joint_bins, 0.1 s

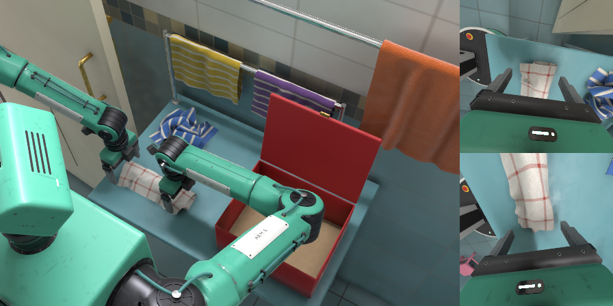R joints 68 12 -97 99 -114 82 -1, 462 51 53, 0 0 -100, 100 1 0, 101. L joints 90 50 -125 118 71 -59 -16, 453 251 51, 0 1 -100, 100 1 0, 101. Torso joints 691. Base. Camera -87 -480 1328, 48 31 -82, 53 -85 -1

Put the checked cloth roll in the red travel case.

127 128 127 127 127 127 127 234 126 127 128 126 127 129 128 234 128 128 128 128
